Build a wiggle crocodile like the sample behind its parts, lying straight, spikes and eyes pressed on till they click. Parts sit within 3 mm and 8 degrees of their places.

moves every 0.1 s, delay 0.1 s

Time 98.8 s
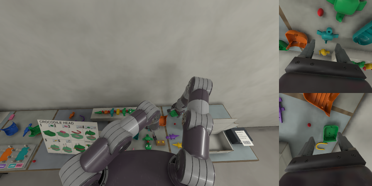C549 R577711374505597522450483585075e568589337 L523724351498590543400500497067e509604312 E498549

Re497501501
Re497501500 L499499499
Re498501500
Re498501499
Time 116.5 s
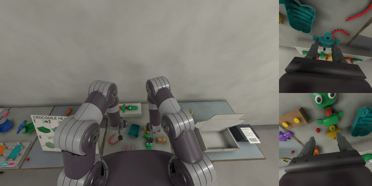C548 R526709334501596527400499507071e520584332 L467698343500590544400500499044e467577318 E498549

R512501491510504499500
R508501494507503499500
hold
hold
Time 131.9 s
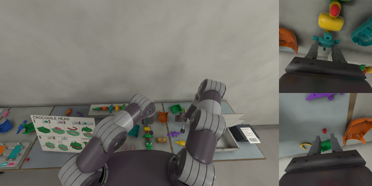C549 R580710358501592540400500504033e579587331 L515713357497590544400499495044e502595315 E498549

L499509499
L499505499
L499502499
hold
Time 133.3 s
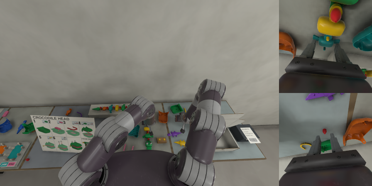C549 R580710358501592540400500504033e579587331 L515717357497590544400499494063e503599316 E498549

R500516506 L492468496500505499500
R500518507 L486461494500508500500
R500516506 L480456493500511501500
R500511504 L474458491499513501500
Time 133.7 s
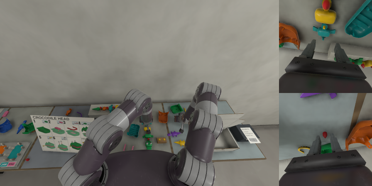C549 R580718361501592540400499504033e579594333 L511703355502590544400500503063e498586314 E498549

R499507501 L470464489499514501500
R499504499 L464473488500514501500
R499502499 L457485486500514501500
L452495484499515501500
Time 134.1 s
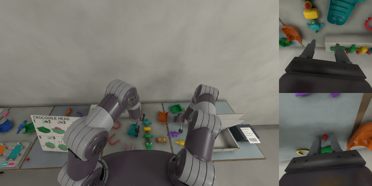C548 R581721362501591541400500504033e579598334 L498689351510590542403500524063e485570311 E498549

L451500484499515500500
L452503484500514500500
L455506484500513501500
L464506487500511501500
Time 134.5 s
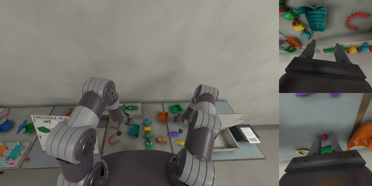C548 R581721362501591540400500504033e579598334 L481689345519590539410500543063e467568313 E498549

L475505491500507501500
L486503495500504501500
L494501497
hold
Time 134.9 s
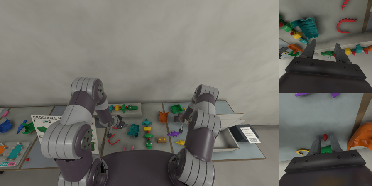C548 R581721362501591540400500504033e579598334 L469691341523590536416500554063e456570315 E498549

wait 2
L500499500
hold
L501499501
hold
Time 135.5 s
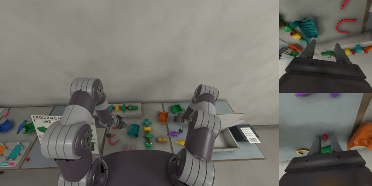C548 R581721362501591540400500504033e579598334 L469691341522591536415500553063e455570315 E498549

hold
hold
R499502499500500500467
hold
hold
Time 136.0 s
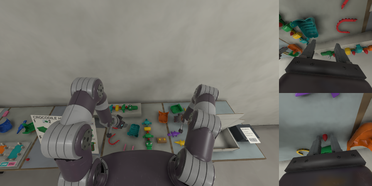C548 R581721362501592540400500504020e579598334 L469691341522591536415500553063e455570315 E498549

hold
R500498499
R500492499
R499480499
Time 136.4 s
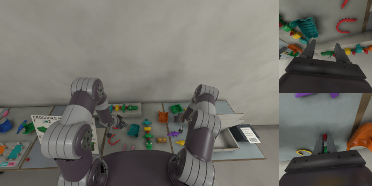C549 R581720362501592540400500504015e579598334 L469691341522591536415500553063e455570315 E498549

R495469498
R486465496
R474467495500499500500
R463474494500498500500
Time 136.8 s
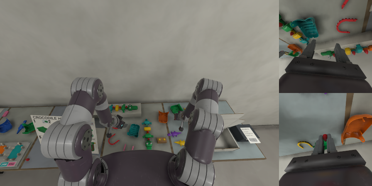C548 R577708361502591540400500504015e576587332 L469691341522591536415499553063e455569315 E498549

R454483492500498501500
R448491491500498501500
R446496491500498501500
R446498491500497501500
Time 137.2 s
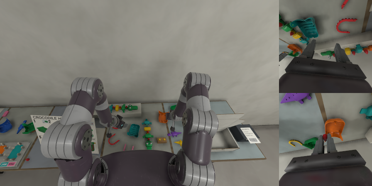C549 R558701357501591540400500501015e560579333 L469691341522591536415500553063e455569315 E498549

R446500490500497501500
R446502491500497501500
R447505491
R451510491500498500500
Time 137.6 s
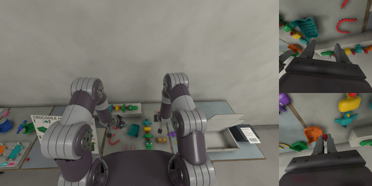C549 R538701354499592540400500498015e538579333 L469691341522591536415500553063e456569315 E498549

R457516492500497500500
R466518493
R477514495
R487508497500499501500
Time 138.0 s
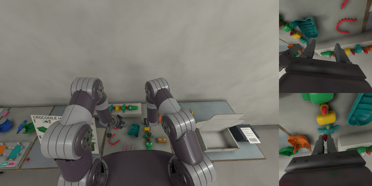C549 R519708350499592540400501495015e520585331 L469691341522591536415500553063e456569315 E498549

R495503498
hold
hold
hold
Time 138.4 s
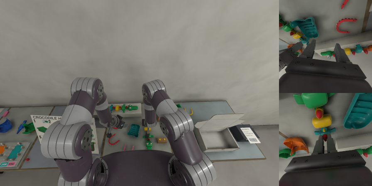C549 R516710350498592540400500494015e516587330 L469691341522591536415500553063e456569315 E498549

hold
hold
Re499502507
R502500500
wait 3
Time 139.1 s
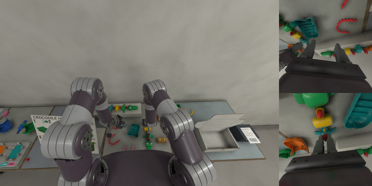C549 R517710350498592540400500494015e517587330 L469691341522591536415500553063e456569315 E498549

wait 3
R500501497
R500503496
R500505495
R500505496
R500505497
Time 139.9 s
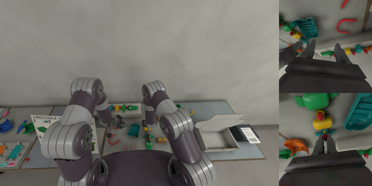C549 R517712349498592540400500494015e516589331 L469691341522591536415500553063e456569315 E498549

R500505499
R500505499
R501505499
R501505499
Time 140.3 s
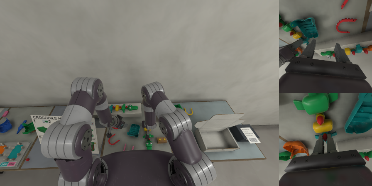C549 R517714348498592540400500494015e516592331 L469691341522591536415500553063e456569315 E498549

R500504500
hold
hold
hold
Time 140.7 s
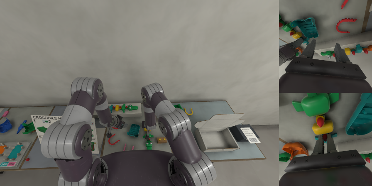C548 R517716348498592540400500494015e515593331 L469691341522591536415500553063e456570315 E498549

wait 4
R501503499
R501505499
R501507499
R501509499
R501511500
R501511500
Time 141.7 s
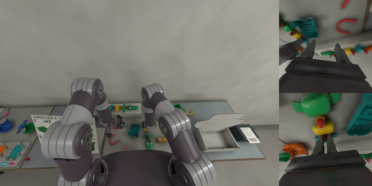C548 R517716349498591541400500494015e516594332 L469691341522590536415500553063e456570316 E498549

R501512500
R501513500
hold
R501511500
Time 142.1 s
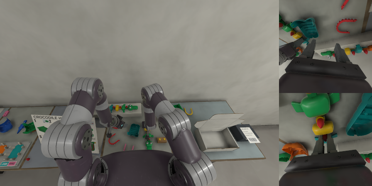C548 R517717350498591541400500494015e515595333 L469691342522590536415499553063e456570316 E498549

R501507499
R501502499
R501501499
hold
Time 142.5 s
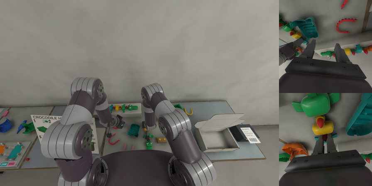C548 R517716348498592540400500494015e516594331 L469691341522591536415500553063e456570315 E498549

hold
hold
hold
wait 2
R500499499
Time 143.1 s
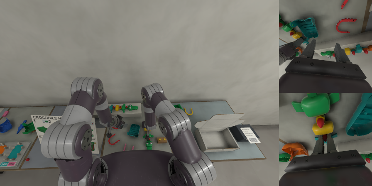C548 R517716348498592540400500494015e516594332 L469691341522591536415500553063e456569315 E498549

R500498499
hold
hold
R501499499501500500514 L501499499500500500481
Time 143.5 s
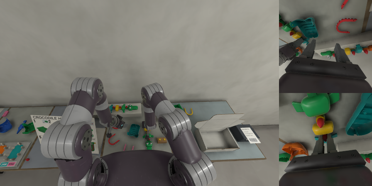C549 R517716348498592540400500494015e515594331 L469691341522591536415500553063e456569315 E498549

hold
hold
L500500499
R500498499
R500493499 L502499497500503500500
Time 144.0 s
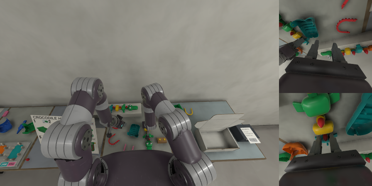C549 R517716348498591541400500494029e515594331 L469691341522591536415500553044e456569315 E498549

R501486499 L504498494499506501500
R504474501 L506497491498510502500
R507464505501501500500 L509496488498514503500
R513459510502502500500 L511496486498517503500
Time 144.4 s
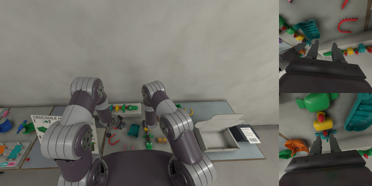C549 R517710348498591541400500494029e517587330 L471691339524591532420500561044e456568314 E498549

R518456514503503500500 L511496485498519503500
R521455517503503500500 L511495486498519503500
R522455518504503500500 L511495485498519502500
R523454518505503500500 L512496485498519501500
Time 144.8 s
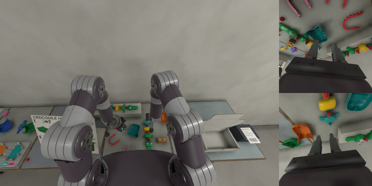C548 R523694353499590544400500497029e526570326 L475689334527593524437498578044e459566313 E498549

R523454517505504499500 L512496485499519501500
R524453516506504499500 L511495485499519500500
R524453515507503499500 L511495485499519499500
R523453515508503499500 L511496485499518499500
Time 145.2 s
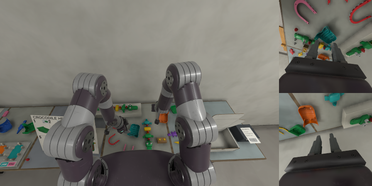C549 R533672362501586551400500503029e537554316 L480687327531594512465499594044e461563313 E498549

R523453515508504499500 L511496485499518499500
R522455513507504499500 L511495485499519498500
R520460512507503499500 L511495485499519497500
R515470509505502499500 L511495485500519497500
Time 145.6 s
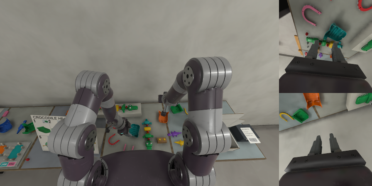C548 R543652369504580560400500507029e544543304 L485685321535594502493501600044e463562314 E498549

R509480505503501499500 L510496485500518497500
R505490503 L510496486500517496500
L509496487500516496500
L507496489500513497500
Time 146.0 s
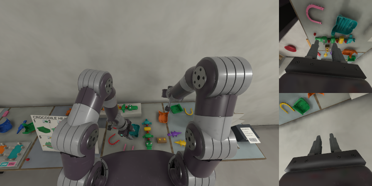C548 R547643372506577564400500509029e546539298 L490683315538592492520501598044e466561314 E498549

L504497493500508498500
R499499498 L502498496
L501499498500501499500
hold
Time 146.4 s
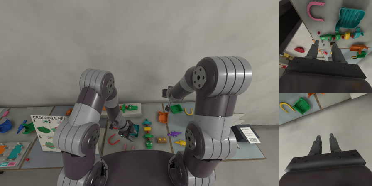C548 R547643372506577564400500509029e546539298 L492682312540591486533500595044e467561314 E498549

hold
hold
hold
L499500498
R499499499
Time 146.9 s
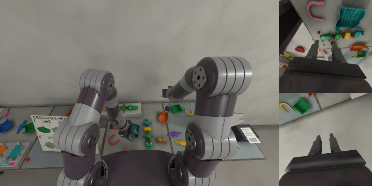C548 R547643372506577564400500509029e546539298 L492682312540591486533500594044e467561314 E498549

L500500499
hold
hold
B499501500
B495507500
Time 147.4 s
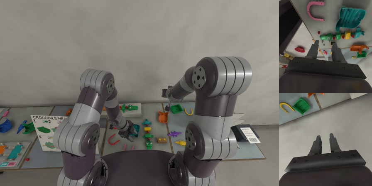C548 R547643372506577564400500509029e546539298 L492683312540591486533500594044e467561314 E498549

B487517500
B479529499
B472539499
B467545499
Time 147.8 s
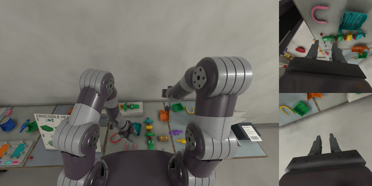C549 R546644371505577564400500509029e543539296 L491683311540591486533500594044e464561312 E498549

B465547499
B467545499
B471539499
B478529499
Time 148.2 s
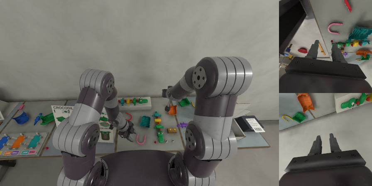C548 R547643372506577564400500509029e544539297 L492682312540591486533499594044e466561313 E498549

B487518499
B495508500
B500506500
B501511500
